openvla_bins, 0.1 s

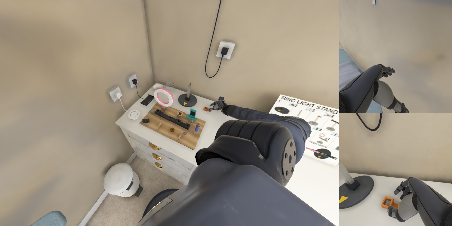R 328 -44 910, -57 23 79, 52 -65 56, 22, tips 15 21 124, 16 73 125, 6 44 73, -10 40 65, -21 39 59. L -625 280 125, -35 -14 93, 89 -34 29, 96, tips 15 12 123, 21 -106 124, 4 -106 125, -13 -107 122, -28 -104 102. Base. Head -42 49. Camera 706, 0 -65 -76

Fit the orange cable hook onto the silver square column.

124 129 133 128 128 128 58 128 121 129 128 134 129 128 128 128 128 128 129 128 128 129 128 128 128 128 128 128 255 128 128 128 128 128 128 128 128 128 128 128 128 128 128 128 128 128 128 128 128
